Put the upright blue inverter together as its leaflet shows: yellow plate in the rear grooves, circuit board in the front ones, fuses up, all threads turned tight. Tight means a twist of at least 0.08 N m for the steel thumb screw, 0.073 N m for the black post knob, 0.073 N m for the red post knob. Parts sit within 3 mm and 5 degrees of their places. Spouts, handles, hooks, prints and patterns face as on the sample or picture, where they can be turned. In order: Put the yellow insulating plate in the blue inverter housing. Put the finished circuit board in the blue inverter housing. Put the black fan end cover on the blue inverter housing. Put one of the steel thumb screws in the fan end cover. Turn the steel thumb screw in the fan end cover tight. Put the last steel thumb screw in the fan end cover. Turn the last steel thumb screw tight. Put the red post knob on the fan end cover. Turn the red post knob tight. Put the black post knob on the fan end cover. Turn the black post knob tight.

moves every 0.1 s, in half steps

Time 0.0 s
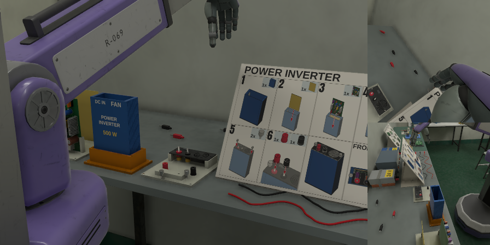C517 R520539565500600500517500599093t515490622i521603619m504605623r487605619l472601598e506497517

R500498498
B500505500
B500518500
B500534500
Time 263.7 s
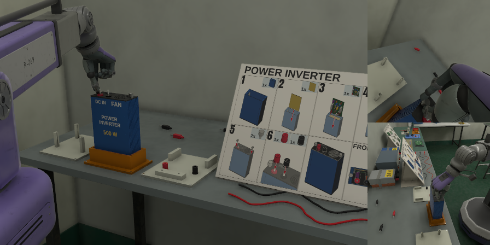C517 R437577598501600500527500596000t509540622i524557622m507535578r492530573l482532563e430529545

Rt509511496m499499503
Rt508512495i497493497
Ri496492497r500500501l500500501
Rt508513494i496491496m500500502
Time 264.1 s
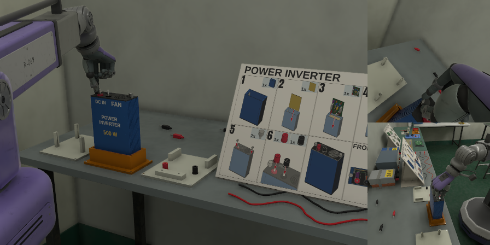C517 R437577598501600500527500596000t512539622i520560622m506534579r492530574l482532564e430529545

hold
Rt507514493i499489496
Ri500488497
Rt501500499i498502500m500500501
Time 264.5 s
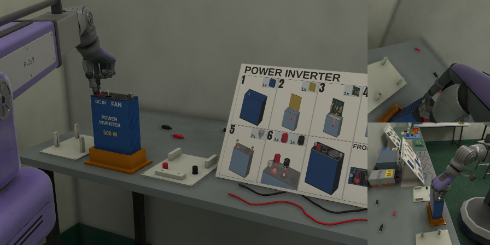C517 R437577598501600500527500596000t517539621i516562622m506534580r492530574l482532564e430529545

Rt500497499i498504500
Rt500496500i499506500
Rt498497500i501504500
Rt493499500i506501500
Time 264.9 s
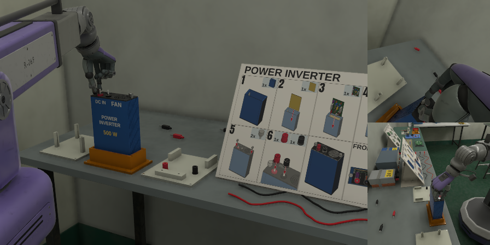C517 R437577598501600500527500596001t515535621i516567622m506534581r492530574l482532564e430529545

Rt489503500i510497500
Rt489506500i510495500
Rt493506500i505494500
Rt501509499i499492499
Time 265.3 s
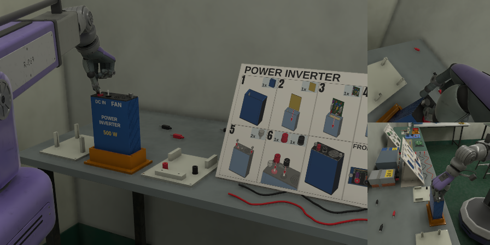C517 R437577598501600500527500596000t506539622i527561622m506535581r492530574l482532564e430529545

Rt506513497i495488497
Rt508515496i495488497
Rt509511497i497494498
Rt509511496
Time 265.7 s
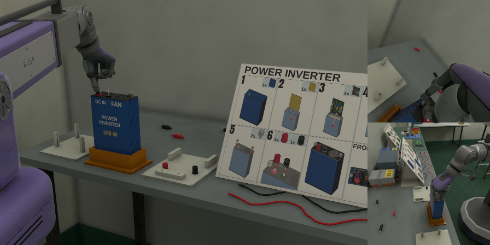C517 R437577598501600500527500596000t509539623i523557622m506536581r492530574l482532564e430529545

Ri498494497
Rt508512495i497493497
Rt508513494i496491497
hold
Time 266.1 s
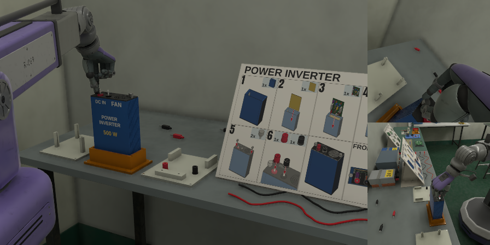C517 R437577598501600500527500596000t513539622i519560622m506535580r492530574l482532564e430529545

Rt508514494i498489497
Rt507515493
hold
Rt500499499i498503500
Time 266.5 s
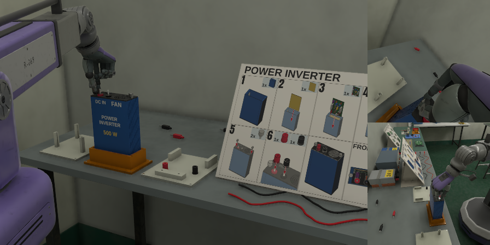C517 R437577598501600500527500596000t518539622i516562622m506534581r492530574l482532564e430529545

Rt499495499i499506500
Rt497496500
Rt494498500i504503500
Rt490501500i508499500
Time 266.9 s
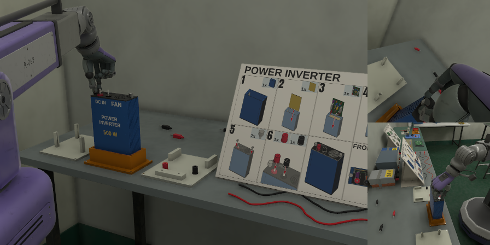C517 R437577598501600500527500596001t513535621i518567622m506534581r492530574l482532564e430529545

Rt488505500i510496500
Rt492506500i508494500
Rt498507499i502493499
Rt504511498i497489498
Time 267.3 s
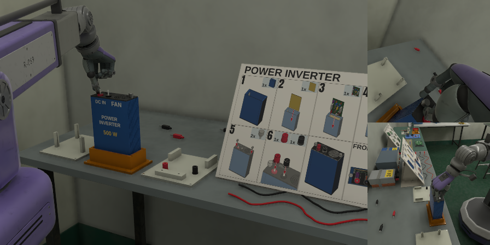C517 R437577598501600500527500596000t507539622i526559622m506536581r492530574l482532564e430529545

Rt508515496i495487497
Rt509511497i496493498
hold
Rt508511496i497494498
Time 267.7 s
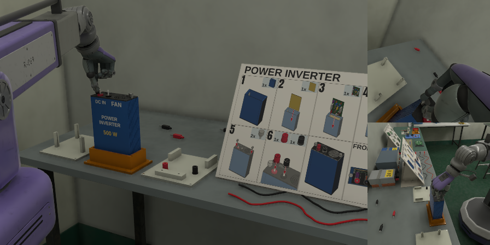C517 R437577598501600500527500596000t510539622i523557622m506536581r492530574l482532564e430529545

Rt509512495i497494497
Rt508513494i496492497
Rt508513493i497491496
Rt507514493i498490496
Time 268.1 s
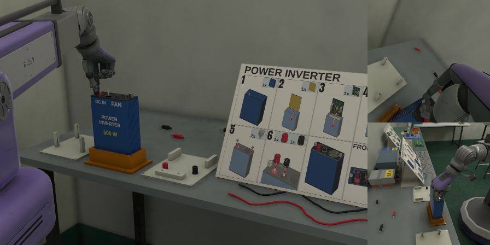C517 R437577598501600500527500596000t515539622i519561622m506535580r492530574l482532564e430529545

Ri499489497
hold
Rt500500499i498502500
Rt499497500i498505500
